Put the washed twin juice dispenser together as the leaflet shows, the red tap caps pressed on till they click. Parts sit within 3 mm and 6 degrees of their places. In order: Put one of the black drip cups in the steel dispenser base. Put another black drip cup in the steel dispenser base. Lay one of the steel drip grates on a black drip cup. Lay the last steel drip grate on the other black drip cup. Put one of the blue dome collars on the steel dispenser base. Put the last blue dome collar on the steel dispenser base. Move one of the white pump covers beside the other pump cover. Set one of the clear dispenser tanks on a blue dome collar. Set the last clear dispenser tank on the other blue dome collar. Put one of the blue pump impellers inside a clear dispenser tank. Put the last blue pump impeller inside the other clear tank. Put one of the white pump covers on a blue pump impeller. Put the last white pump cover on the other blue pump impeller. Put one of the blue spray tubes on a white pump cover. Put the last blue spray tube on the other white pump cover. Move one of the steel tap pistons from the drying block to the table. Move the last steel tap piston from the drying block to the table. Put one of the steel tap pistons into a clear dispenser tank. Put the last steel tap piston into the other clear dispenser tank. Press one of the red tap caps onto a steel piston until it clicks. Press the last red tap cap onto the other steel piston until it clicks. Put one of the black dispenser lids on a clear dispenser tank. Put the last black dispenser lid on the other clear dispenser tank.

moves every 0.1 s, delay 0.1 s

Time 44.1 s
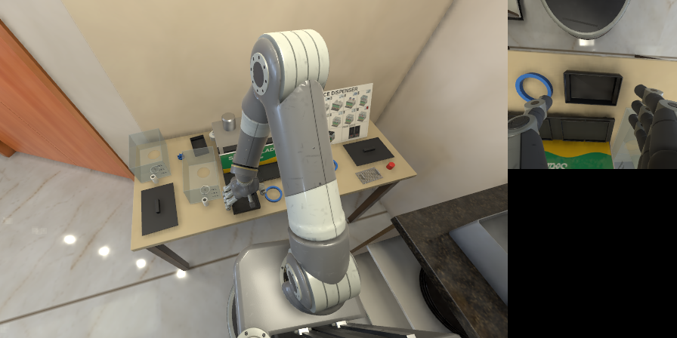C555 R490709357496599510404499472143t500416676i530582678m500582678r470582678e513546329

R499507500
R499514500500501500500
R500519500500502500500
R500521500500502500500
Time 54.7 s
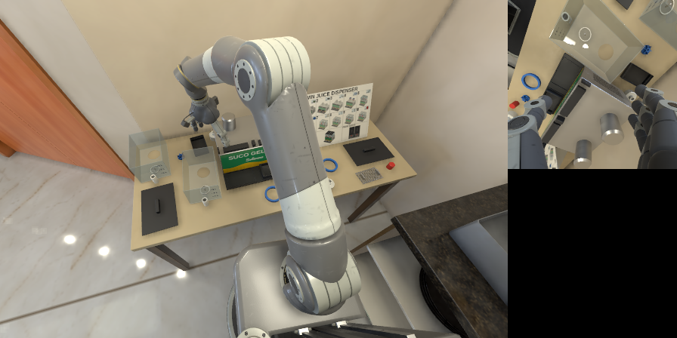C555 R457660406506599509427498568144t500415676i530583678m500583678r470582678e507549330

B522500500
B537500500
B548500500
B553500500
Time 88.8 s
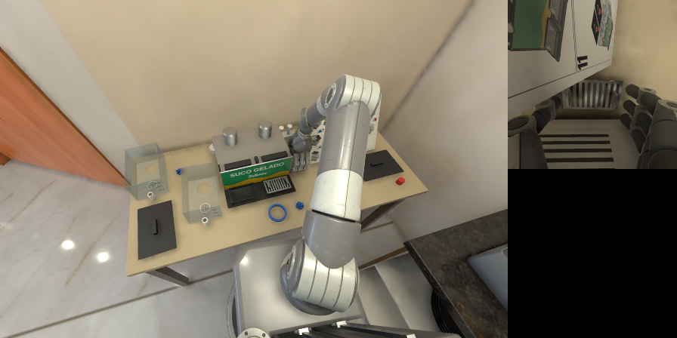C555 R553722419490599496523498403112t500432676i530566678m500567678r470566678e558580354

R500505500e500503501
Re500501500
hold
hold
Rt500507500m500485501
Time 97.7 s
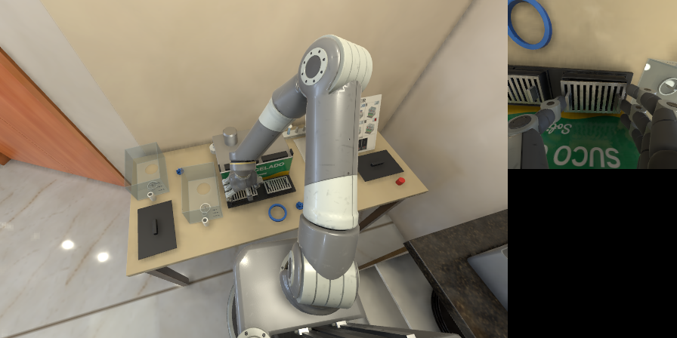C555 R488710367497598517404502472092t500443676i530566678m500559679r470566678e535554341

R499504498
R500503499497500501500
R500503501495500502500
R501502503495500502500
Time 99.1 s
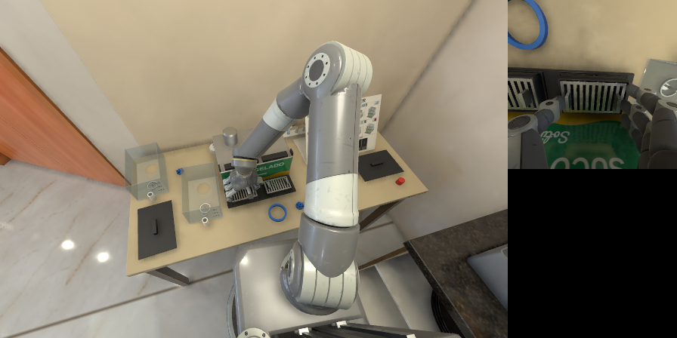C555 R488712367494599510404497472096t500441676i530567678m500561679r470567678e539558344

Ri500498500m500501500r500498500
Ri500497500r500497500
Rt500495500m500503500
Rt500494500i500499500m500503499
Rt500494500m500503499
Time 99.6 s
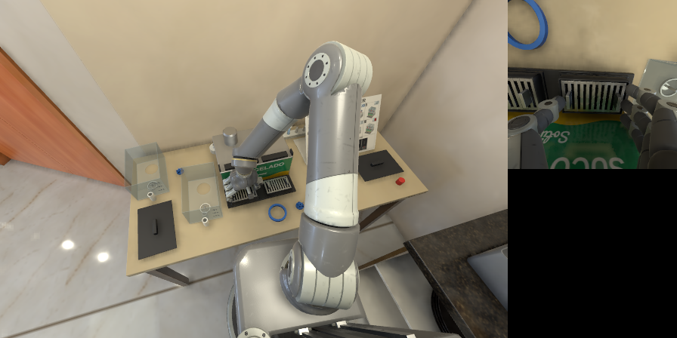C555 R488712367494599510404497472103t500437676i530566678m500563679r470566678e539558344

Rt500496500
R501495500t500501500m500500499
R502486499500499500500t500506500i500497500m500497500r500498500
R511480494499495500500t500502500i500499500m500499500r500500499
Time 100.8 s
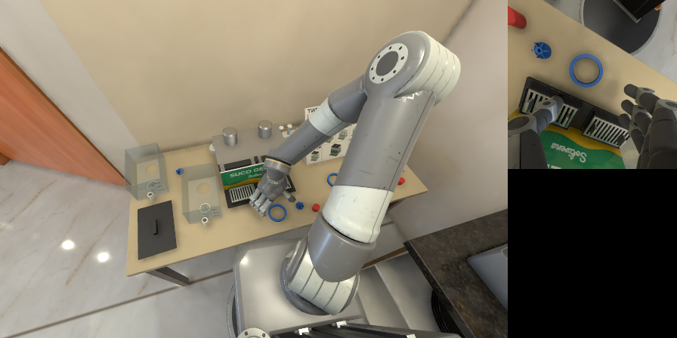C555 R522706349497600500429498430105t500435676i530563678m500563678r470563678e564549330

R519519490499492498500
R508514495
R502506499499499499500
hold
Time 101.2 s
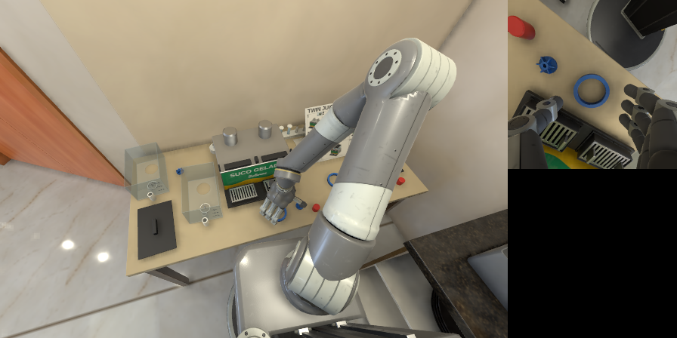C555 R528712346498600498434498425105t500435676i530563678m500563678r470563678e565552333

hold
hold
R500509500t500501500
R500519499t500508500i500496500m500496500r500496500
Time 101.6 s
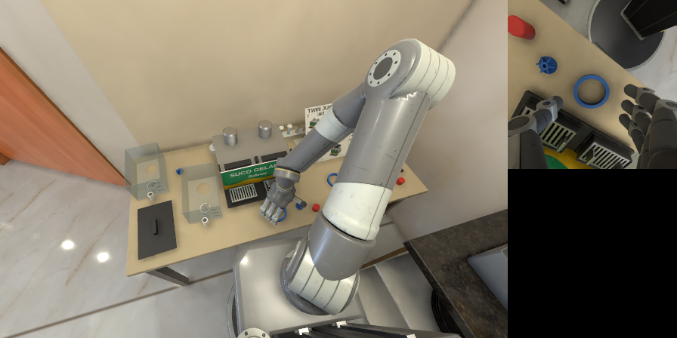C555 R528714346499600498434498425105t500435676i530563678m500563678r470563678e565554335

R500523500t500503500i500497500m500497500r500497500
R500522500t500506500i500497500m500497500r500497500
R500517500t500514500i500492500m500492500r500493500
R500511500t500500501i500498500m500498500r500498500
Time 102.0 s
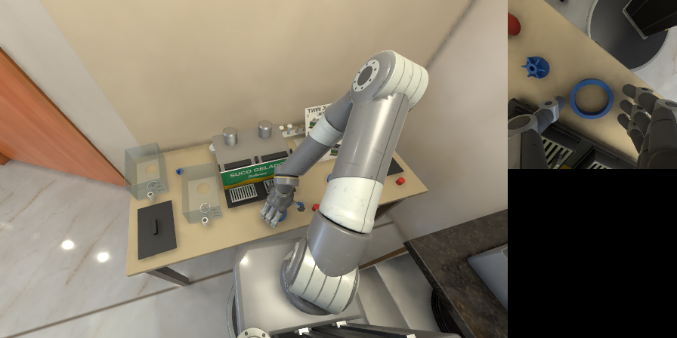C555 R527723346499600498434497425092t500443676i530559678m500559678r470559678e564562342

Rt500508500i500493500m500493500r500493500
Rt500492500i500502500m500503500r500502500
Rt500493499i500503500m500503500
R500501500t500491499
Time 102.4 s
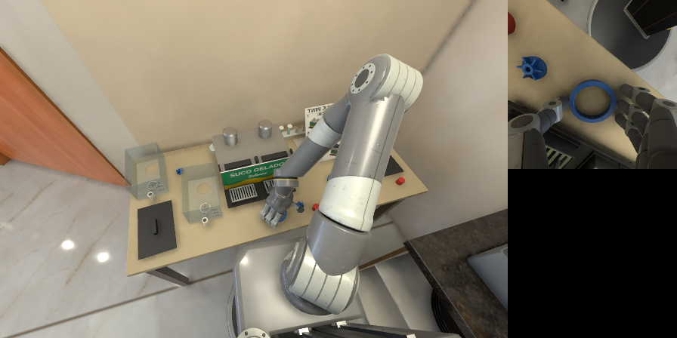C555 R528724346499600498434498425092t500442676i530557678m500557678r470557678e564563343

Rt500493499
hold
Rt500506500i500495500m500495500r500495500
hold
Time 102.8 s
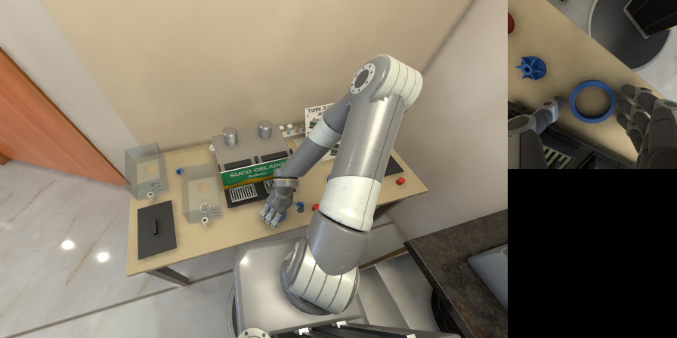C555 R528725346499600498434498425098t500437675i530558678m500558678r470558678e564563343

Ri500495500m500495500r500495500
Ri500495500m500495500r500495500
Rt500503500i500495500m500495500r500495500
Rt500503500i500495500m500495500r500495500
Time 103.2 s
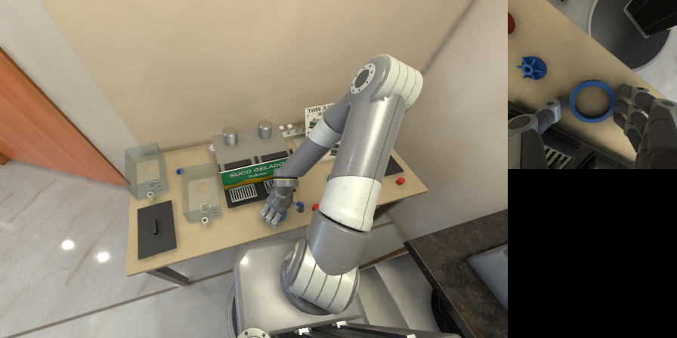C555 R528725346499600498434498425085t500443676i530551678m500551678r470551678e564563343

Rt500505500i500495500m500495500r500495500
Rt500505500i500495500m500495500r500495500
Rt500501500i500495500m500499500r500495500
Ri500495500r500495500
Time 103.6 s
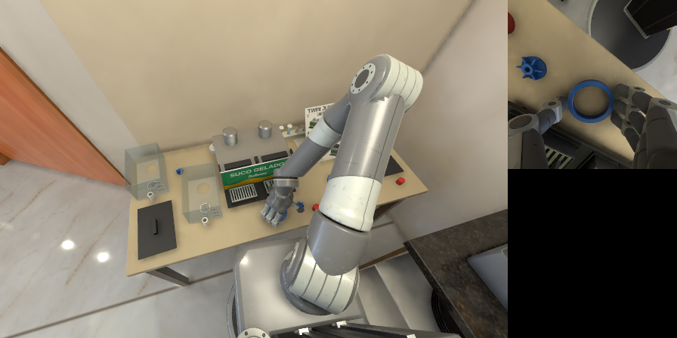C555 R528725346499600498434498425081t500445675i530546678m500549678r470546678e564563343

Ri500495500r500495500
Ri500495500r500495500
Ri500495500r500495500
Ri500495500r500495500
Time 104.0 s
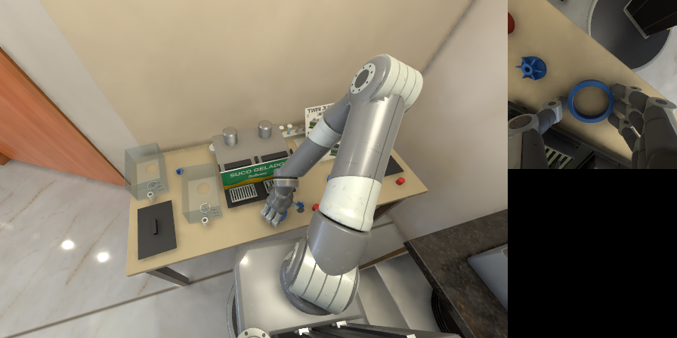C555 R528725346499600498434498425081t500445675i530540678m500549678r470540678e564563343

Ri500495500r500495500
Rt500502501i500499500r500499500
Rt500507500i500498499m500497499r500499499
Rt500512500i500496499m500495500r500497499
Rt500514499i500494499m500494500r500494499
hold
Rt500513499i500493499m500493499r500493499
hold
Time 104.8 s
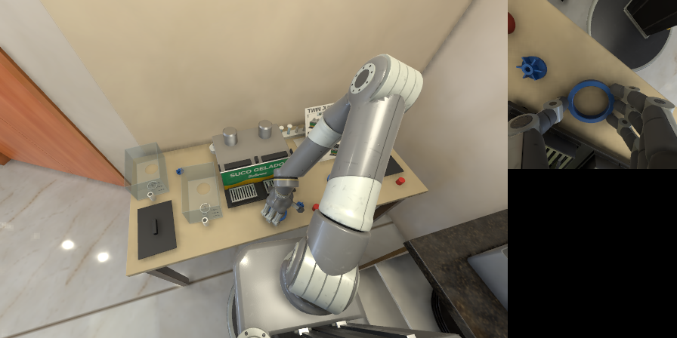C555 R528724346499600498434498425078t500446676i530538678m500548678r470538678e564563343

hold
R500490500500501500500
R499477501
R496464502500503500500e498468473
R493455505500507500500e504465465
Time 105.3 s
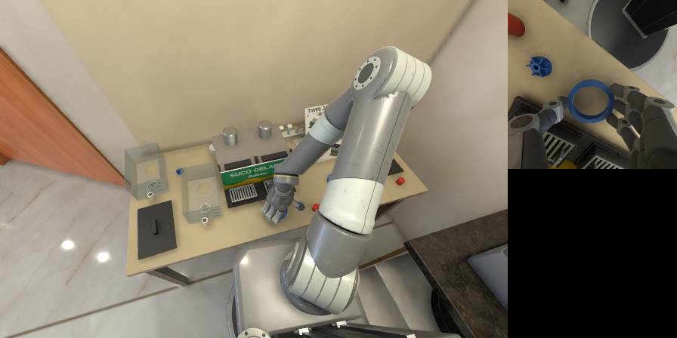C555 R527715347499600499432498426078t500446676i530538678m500548678r470538678e563554335

R490451509500512500500e506467462
R486451512500515500500
R481453517499518501500
R478455521499521501500
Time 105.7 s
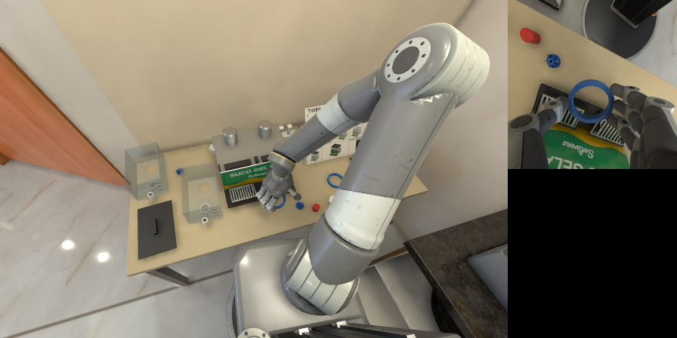C555 R521693352499600499418499443078t500446676i530538678m500548678r470538678e564541320

R476458525499523501500
R474461528500524500500
R472465532500524500500
R471468534499525501500
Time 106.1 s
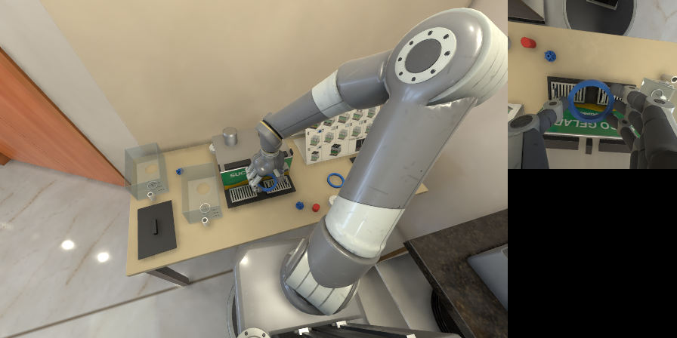C555 R510676364498600500403499477078t500446676i530538678m500548678r470538678e558536314

R472471537499525501500
R472474539500524500500
R471478540500523500500e485509519
R471481541500522500500e486512522
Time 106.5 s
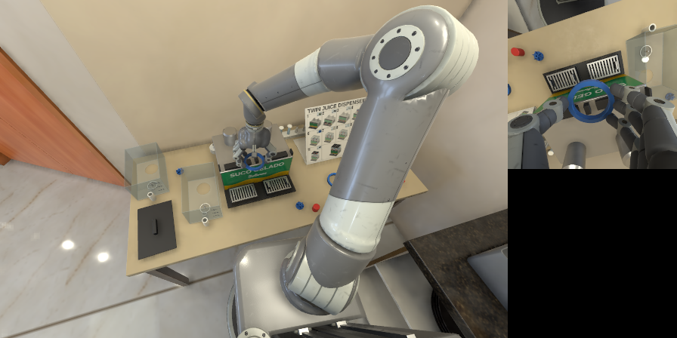C555 R497664381498600500401498514078t500446676i530538678m500548678r470538678e551538320

R473483543501522500500e483514524
R472485544501521500500
R471488545501521500500
R472492545501520500500
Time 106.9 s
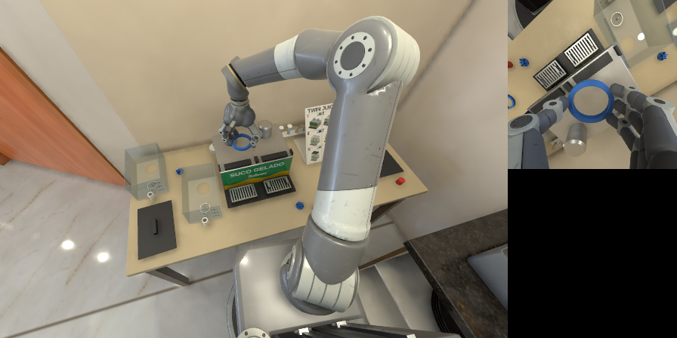C555 R484657401498600500412498547078t500446676i530538678m500548678r470538678e542545332

R473497545501519500500
R476502542501518500500
R482509531501512501500
R490513518501507501500
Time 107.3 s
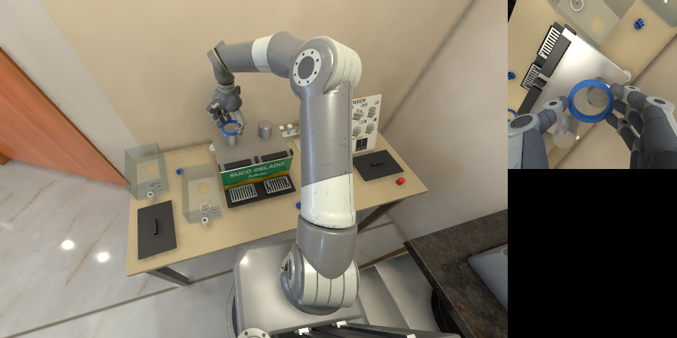C555 R473658418499600500427499568078t500446676i530538678m500548678r470538678e531557343

R497508508
hold
hold
hold
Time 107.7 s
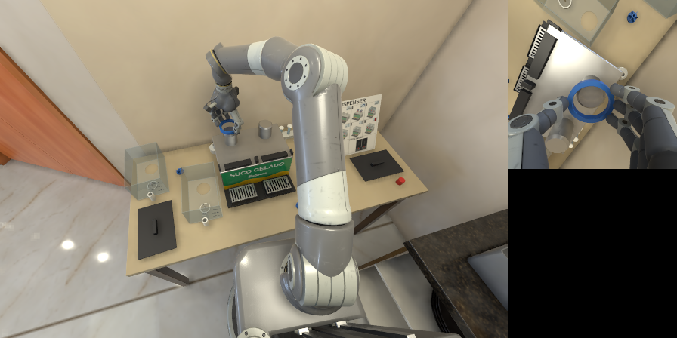C555 R472660421498600501428498570078t500446676i530538678m500548678r470538678e529559345

R501506500
R500512500
R500513500
R500512500
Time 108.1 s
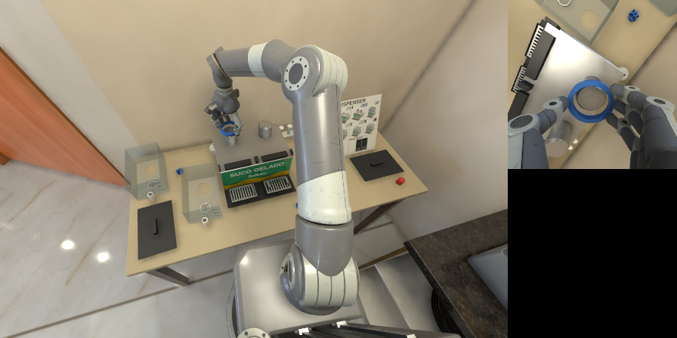C555 R472664421498600501428498570078t500446676i530538678m500548678r470538678e529561346

R501513500
R500516500
R500520500e502510507
R500522500e502511508
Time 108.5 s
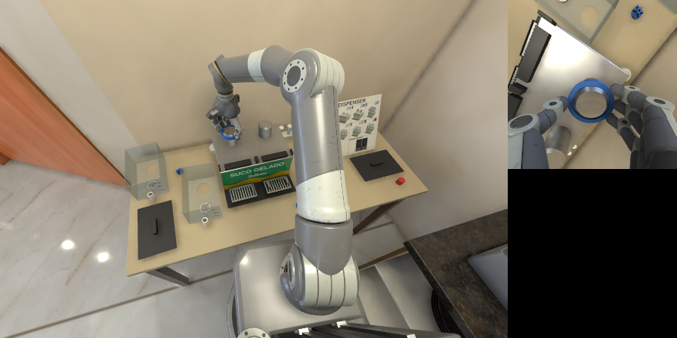C555 R472671421498600501428498570078t500446676i530538678m500548678r470538678e530564348

R501523500
R500522500
R500517500
R500511500
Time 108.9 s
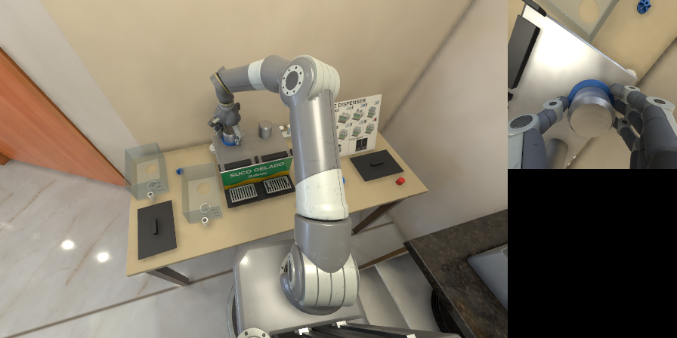C555 R472681421498600501428498570078t500446676i530538678m500548678r470538678e529568351

R500505499
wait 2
Rt500507500i500497500m500497500r500497500
Rt500501500i500499500m500500501r500499500
Rt500498500i500501500m500501500r500501500
Rt500497500i500503500m500502500r500503500
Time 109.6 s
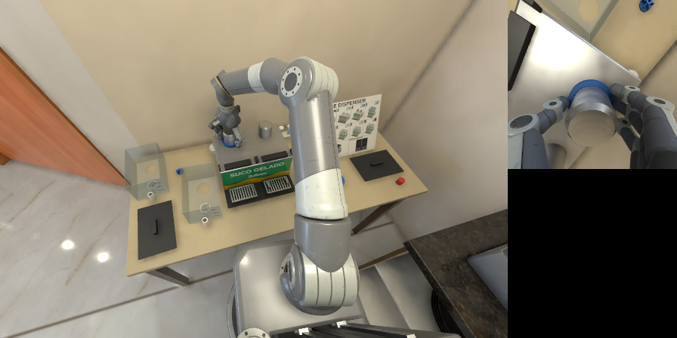C555 R472682421498600501428498570081t500444676i530540678m500549678r470539678e529569351

Rt500496500i500504500m500504500r500504500
Rt500492500i500512500m500508500r500512500
Rt500490500i500517500m500508500r500518500
hold
Rt500498500
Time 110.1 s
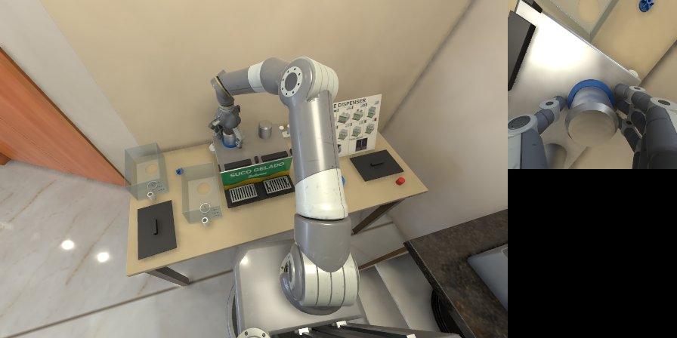C555 R472682421498600501428498570097t500437676i530553679m500557678r470553679e529569351

Rt500503500
Rt500504500
hold
Rt500502500
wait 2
R501489500i500501500m500501500r500501500
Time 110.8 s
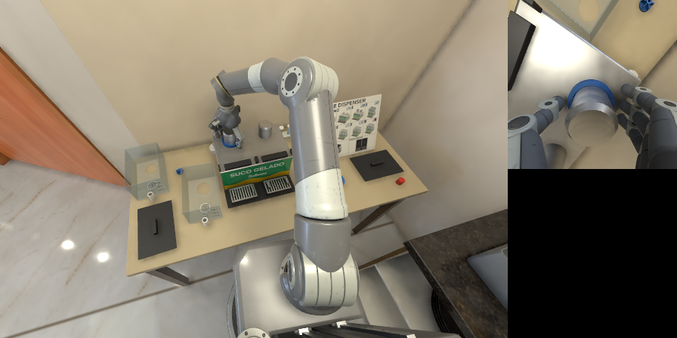C555 R472682421498600501428498570096t500438676i530558678m500558678r470558678e529569351

R502476500
R506464498
R512456497
R522455495
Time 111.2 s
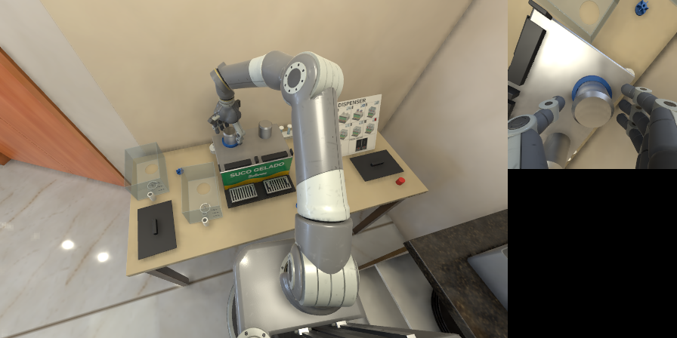C555 R474670420498600502428497570097t500439676i530558678m500559678r470559678e532560346

R532459493e522475480
R540468490e527477479
R547477489500499500500
R550486489
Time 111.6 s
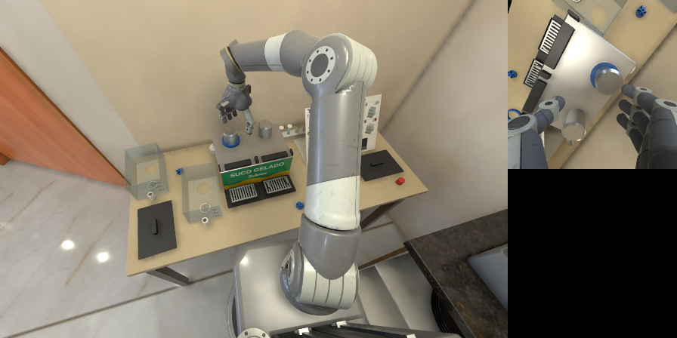C555 R489654417498600502428497569097t500439676i530558678m500559678r470559678e543549336

R552493488
R552500488
R552505488499499499500
R552508488
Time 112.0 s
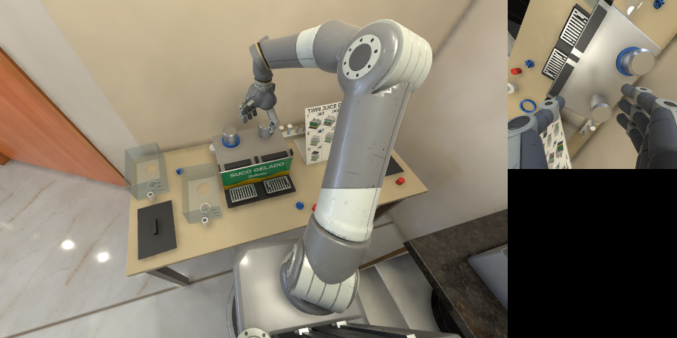C555 R512651411498600502427497569097t500439676i530558678m500559678r470559678e553543326

R551511488
R550514489e523499488
R550516489500499500500
R550518489
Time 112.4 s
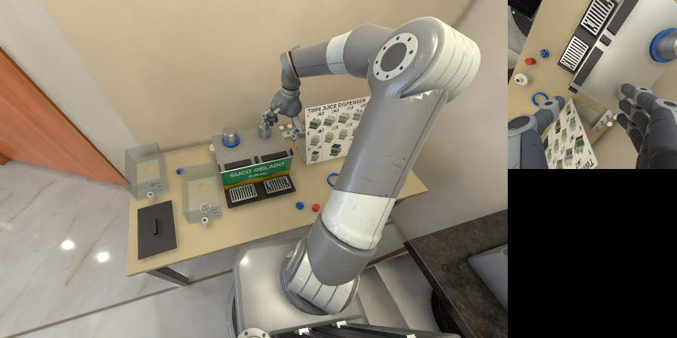C555 R535657406498600502427497568097t500439676i530558678m500559678r470559678e563541321

R549520489
R547522489
R547523489
R547525489500499499500
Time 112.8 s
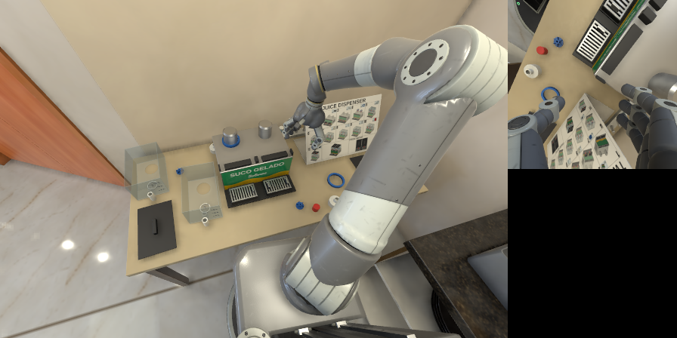C555 R557666401498600502426497567097t500439676i530558678m500559678r470559678e572543318

R545526490
R544528490e525514499
R543529490500500500500
R543531490
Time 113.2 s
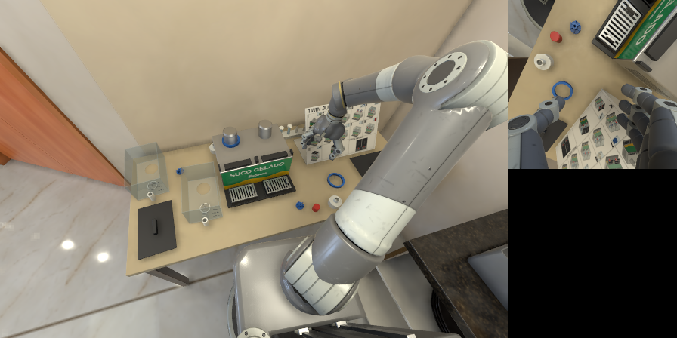C555 R577678397498600502426497567097t500439676i530558678m500559678r470559678e583550318

R541533490
R538535491
R536538492500499499500
R531541493
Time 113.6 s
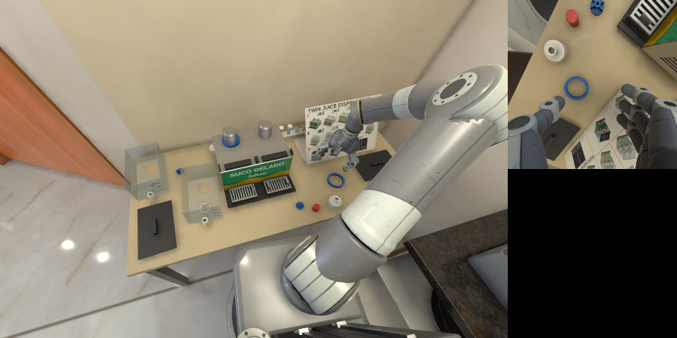C555 R595694393498600501425497566097t500439676i530558678m500559678r470559678e593560320

R525541494
R516533497
R506524498
R501512499
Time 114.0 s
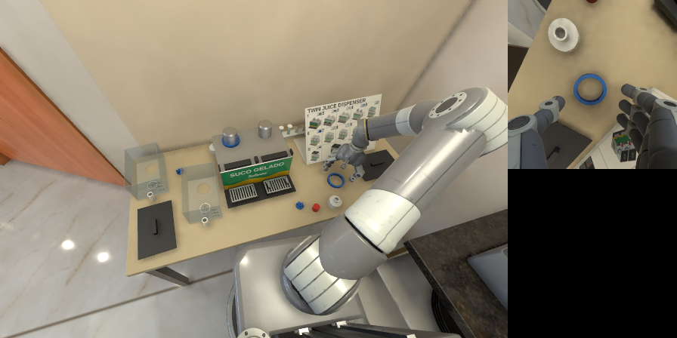C555 R605710391498600501425498566097t500439676i530558678m500559678r470559678e598570323

hold
R500500500
hold
R500502500
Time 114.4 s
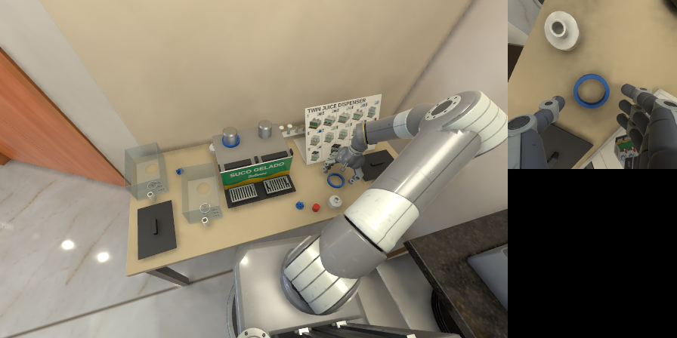C555 R605712391498600502425498566097t500439676i530558678m500559678r470559678e598570324

R500509499
R500518499
R500522500
R499522501
